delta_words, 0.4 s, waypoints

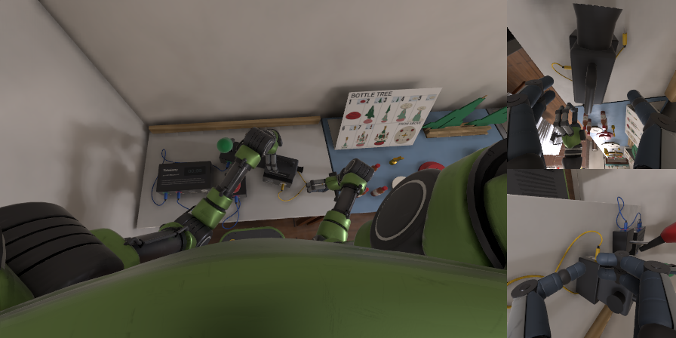R 244 880 248, -78 62 -7, -62 -78 -4, 14, tips 0 -16 129, 12 15 131, -12 15 131. L 98 785 367, 29 95 -8, 26 1 97, 108, tips 0 63 146, 12 -62 147, -12 -62 146. Base. Camera 984, 0 93 37, 100 0 0

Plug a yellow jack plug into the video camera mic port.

R close 1t500500500i500500500m500500500 L right 20 down 65 near 4 tipaway 0i500500500m500500500 B500500500
